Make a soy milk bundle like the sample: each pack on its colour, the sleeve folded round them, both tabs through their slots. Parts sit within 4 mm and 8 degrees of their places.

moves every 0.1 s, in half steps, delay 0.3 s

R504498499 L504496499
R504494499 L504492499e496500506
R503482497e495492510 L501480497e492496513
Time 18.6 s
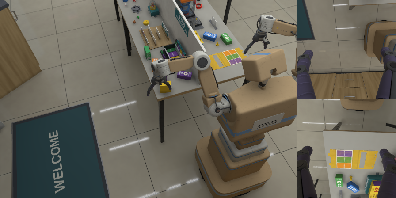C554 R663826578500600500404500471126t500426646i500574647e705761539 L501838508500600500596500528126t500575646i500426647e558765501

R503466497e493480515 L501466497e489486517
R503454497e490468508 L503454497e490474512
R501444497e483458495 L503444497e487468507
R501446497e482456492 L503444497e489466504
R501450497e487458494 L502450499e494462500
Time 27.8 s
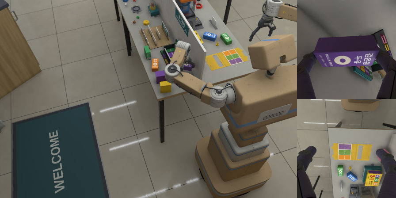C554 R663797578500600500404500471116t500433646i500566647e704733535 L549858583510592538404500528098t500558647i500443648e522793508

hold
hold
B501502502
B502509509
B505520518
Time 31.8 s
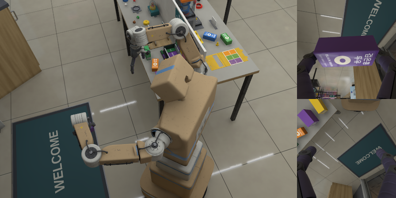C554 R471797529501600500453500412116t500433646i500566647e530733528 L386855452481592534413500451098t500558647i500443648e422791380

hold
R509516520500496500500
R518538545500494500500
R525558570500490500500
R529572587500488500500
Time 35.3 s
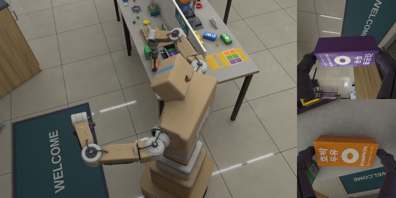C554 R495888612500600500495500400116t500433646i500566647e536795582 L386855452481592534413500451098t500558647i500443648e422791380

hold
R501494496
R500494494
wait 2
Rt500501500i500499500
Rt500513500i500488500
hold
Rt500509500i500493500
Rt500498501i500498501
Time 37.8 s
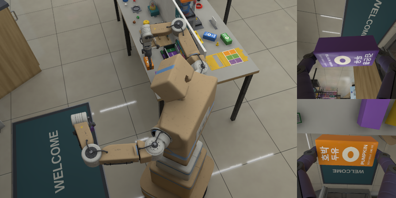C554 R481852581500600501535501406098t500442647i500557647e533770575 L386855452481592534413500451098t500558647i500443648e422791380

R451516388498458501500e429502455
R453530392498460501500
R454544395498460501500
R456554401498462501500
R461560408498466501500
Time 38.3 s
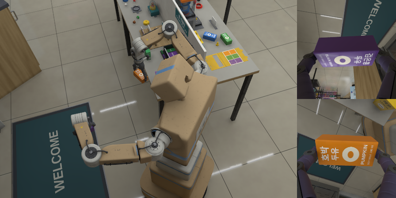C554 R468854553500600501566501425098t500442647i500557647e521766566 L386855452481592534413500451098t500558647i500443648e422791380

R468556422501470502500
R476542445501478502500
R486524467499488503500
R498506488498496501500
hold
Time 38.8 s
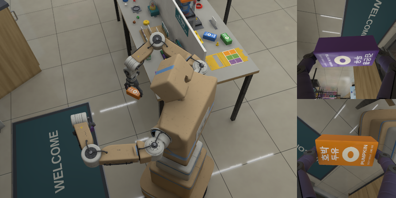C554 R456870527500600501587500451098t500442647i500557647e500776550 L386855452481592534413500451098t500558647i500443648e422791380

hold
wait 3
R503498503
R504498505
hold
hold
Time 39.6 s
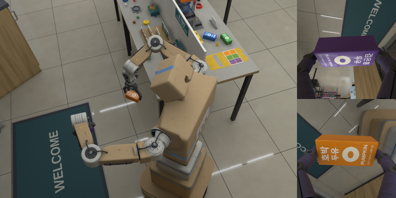C554 R456872526500600500588500452098t500442647i500557647e499777549 L386855452481592534413500451098t500558647i500443648e422791380

hold
B498499501
B492497502
Lt500489501i500513500 B485494504
B477490507
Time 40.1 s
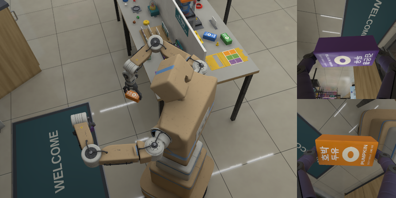C554 R456872526500600500588500452098t500442647i500557647e500777549 L386855452481592534413500451098t500558647i500443648e422791380

B470487509
B462484511
B456482513
B451479515
B447477516
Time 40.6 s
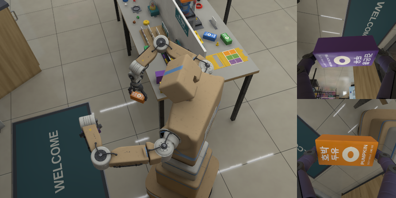C554 R466872523500600500589500454098t500442647i500557647e508777548 L399855447480592533414500449098t500557647i500442647e434790376

B442475517
B438474518
B435473519
B436472519
B436472519
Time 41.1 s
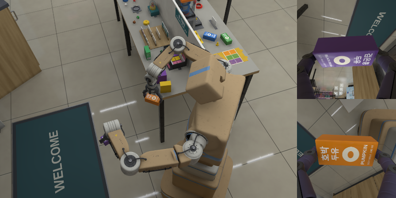C554 R497872516500600500592500461098t500442647i500557647e538777543 L434855436478592532418500443098t500557647i500442647e476791367

B435472519
B438474518
B440474518
B444476517
B448478515
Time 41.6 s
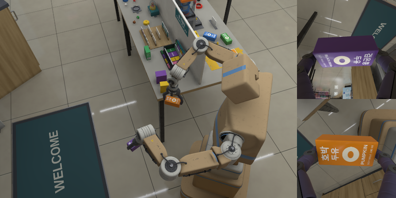C554 R530872511500600500594500467098t500442647i500557647e569777541 L473855426475592530422500437098t500557647i500442647e520791361

B453480514
B459482513
B465485510
Lt500491501i500515501 B472488508
B480491506
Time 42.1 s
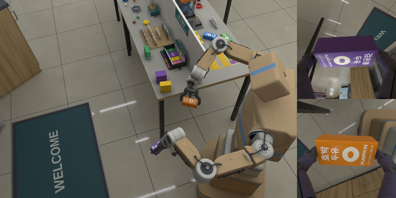C554 R554872509500600500596500472098t500442647i500557647e590777540 L502855421474592529425500433098t500557647i500442647e549791359

B488495504
B495498501
B497497500
B495493501
B490488502
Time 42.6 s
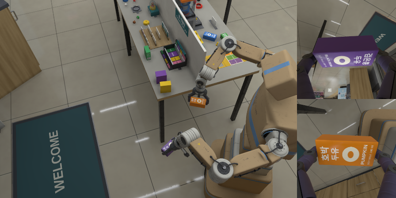C554 R565872508500600500597500475098t500442647i500557647e602777541 L515855420473592528427500432098t500557647i500442647e566791358

B485483502
B481477503
B478473504
B474469504
B470464504
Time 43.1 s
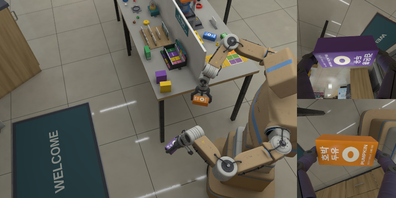C554 R573872513500600500597500475098t500442647i500557647e610777547 L524855424473592528427500431098t500557647i500442647e576790363

B466460505
B464457505
B462454506
B459452506
B457450506
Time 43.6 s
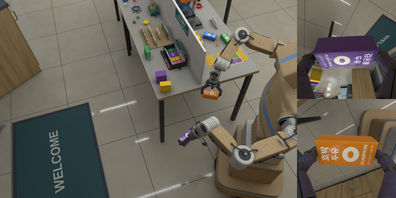C554 R591872526500600500597500477098t500442647i500557647e625777558 L543855436472592528429500430098t500557647i500442647e593791374

B456447507
B455445507
B453443507
B454445507
B453444507
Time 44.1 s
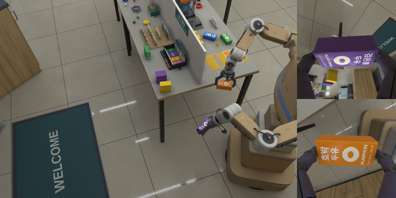C554 R618872545500600500598500479098t500442647i500557647e650777577 L572855454472592527430500428098t500557647i500442647e623791393

B454445507
B455447507
B457448506
B457449506
B460452506
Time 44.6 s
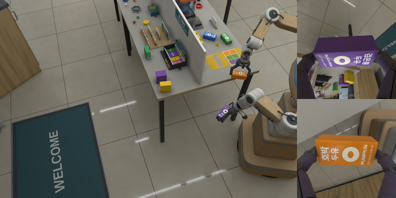C554 R650872570500600500598500482098t500442647i500557647e684777605 L607855477471592526432500426098t500557647i500442647e663791420

B462455506
B465458506
B469462505
B472467504
B475471504
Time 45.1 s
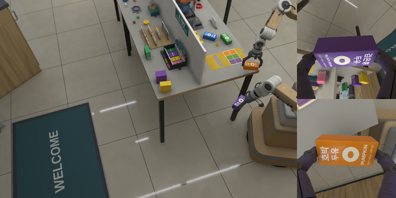C554 R672872587500600500599500484098t500442647i500557647e703777621 L631855494470592526434500425098t500557647i500442647e685791436

R504496499 B480476503
B484480502
B488485502
B492491501
B496495501
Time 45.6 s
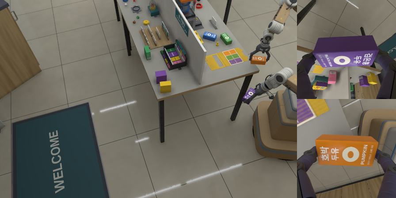C554 R688872601500600500599500485098t500442647i500557647e721777637 L648855507470592525435500424098t500557647i500442647e706791451

B500495503
B503489507
B506479513
B508469519
B510460525
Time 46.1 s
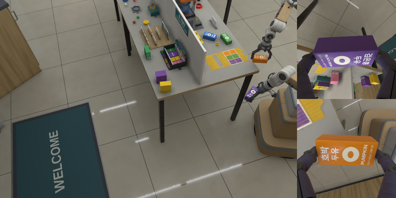C554 R690872603500600500599500486098t500442647i500557647e723777640 L651855509470592525436500423098t500557647i500442647e709791454

B513453530
B515446534
B516442536
Rt500510501i500486501 B517437539
B517434541
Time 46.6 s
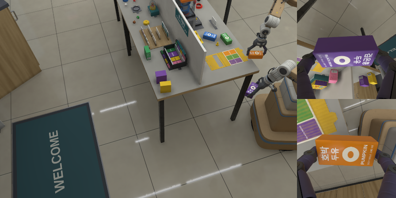C554 R682872617500600500600500496098t500442647i500557647e711777657 L653855519467592522444500417098t500557647i500442647e716791471

B517434541
B518436540
B517439539
B515443536
B514447533
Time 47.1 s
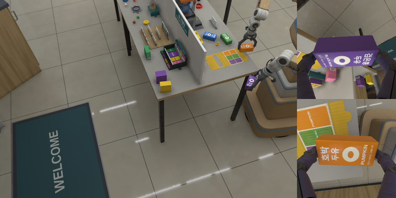C554 R669872634500600500599500510098t500442647i500557647e695777675 L654855533465592517456500410098t500557647i500442647e723791491

B513453529
B510460525
B508469519
B505479513
B503489507
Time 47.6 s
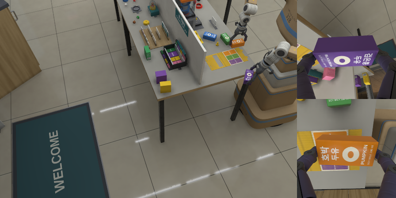C554 R656872648500600500597500523098t500442647i500557647e675777692 L653855546463592512468500405098t500557647i500442647e727791514

hold
hold
hold
hold
hold
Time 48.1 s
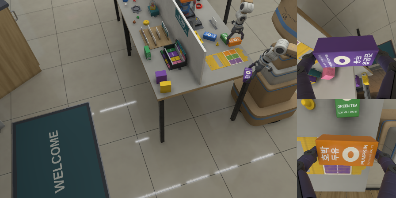C554 R652872651500600500597500526098t500442647i500557647e668777698 L653855549463592511471500404098t500557647i500442647e728791521

R492500490500498500500
R480506475501496502500
R475520464501496502500
R472532463501496502500
R481544477
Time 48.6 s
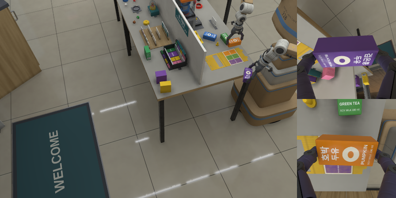C554 R650872649500600500596500527098t500442647i500557647e668777696 L653855549463592511471500404098t500557647i500442647e728791521

R494550494
R501542502
R503528503
R503512503
R503502503
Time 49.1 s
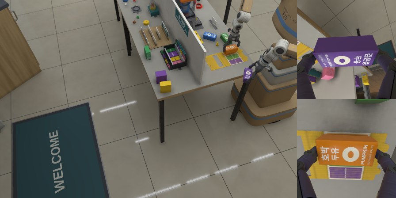C554 R645885642499600501596500529098t500442647i500557647e669788685 L653855549463592511471500404098t500557647i500442647e728791521

hold
hold
Rt500508501i500490501 L506500528497514499500e488490513
Rt500503500i500497500 L509508554497530497500e481478519
R501498504t500499500i500501500 L511514583496546495500e470480530
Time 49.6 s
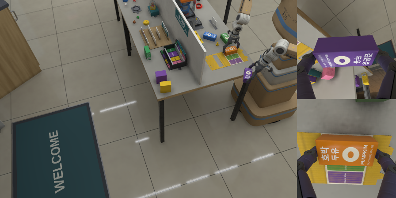C554 R645887642499600501596501529098t500442647i500557647e669789685 L653855549463592511471500404098t500557647i500442647e728791521

Rt500497500i500503500 L514518605496558495500e459494540
Rt500495500i500504500 L515522618499566496500e454502548
R503492501t500492500i500508500 L515522618501566497500e454512548
R503470501i500506500 L515520614503566501500e457514552
R502442506500502500500 L516520609505562502500e459514553
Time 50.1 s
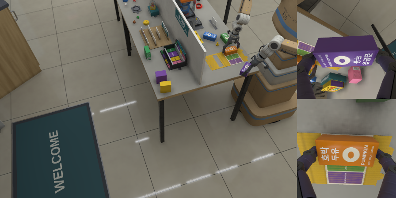C554 R645887642499600501596501529105t500439647i500561647e669790685 L655860572474594523432499427098t500557647i500442647e720787529

R504418516498514501500 L512516587505548502500e467508546
R504408528499530503500 L510512564505536502500
R502440548498552505500 L505504532503518503500
R501472561494572508500 L502496512
R501496570490580508500e484504580 L503496501500500500500t500492500i500516501
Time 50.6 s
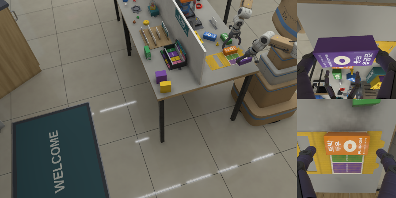C554 R645872645498600500598502518118t500432646i500567647e669779691 L658866597488593536405500469098t500557647i500442647e711790541

R500500572489584506500e488506581
R500500570487582507500
R501500570487582507500
R501500570485582505500
R501500563484576504500
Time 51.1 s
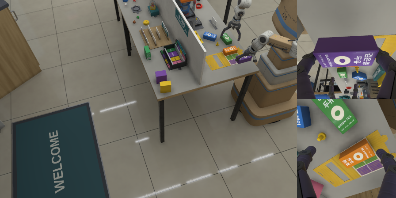C554 R644869663489599496585507448118t500432646i500567647e665779713 L658866599488592537404499472098t500557646i500443647e710790542

R501498551488562502500
R502498535492544501500
R502498518496524501500
hold
hold
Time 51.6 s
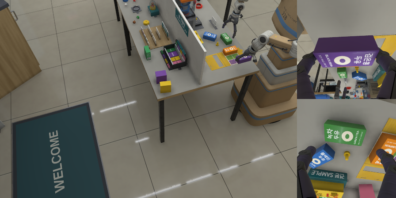C554 R644869677482598493541501409118t500432646i500567647e667782729 L658866599488592537404499471098t500557646i500443647e710790542

hold
hold
hold
R504496499 L503496497
hold
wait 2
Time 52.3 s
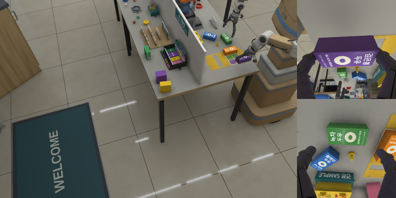C554 R644869678481598493535500406118t500432646i500567647e667782732 L658866599488592537404499471098t500557646i500443647e710790542

R503520497498500501500
R503544497e493526492
R501562497e491532486
R501570497
R504560499
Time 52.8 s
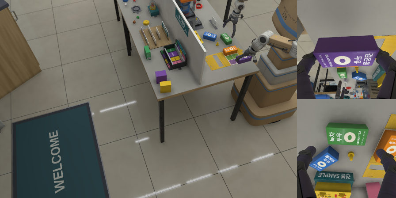C554 R644871678481598493535500406118t500432646i500567647e667784732 L658866599488592537404499471098t500557646i500443647e710790542

R504538499
R504518499
R503504501
R503498501
hold
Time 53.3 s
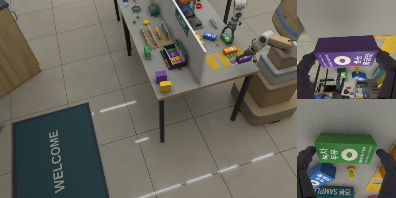C554 R644887677481598493535500406118t500432646i500567647e665793729 L658866599488592537404499471098t500557646i500443647e710790542

Rt500506500i500495500
Rt500512500i500489500
Ri500489500
Rt500505500i500495500
Rt500498500i500497501
